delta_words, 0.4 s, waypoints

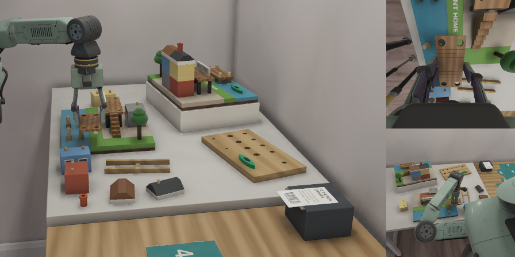R -277 546 1509, 1 100 0, 99 -1 16, 55. Base. Camera 645, 1 36 93, 100 -2 0

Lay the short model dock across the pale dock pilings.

R left 53 up 6 away 67 ccw 3 tipleft 1 close 10 B500500500
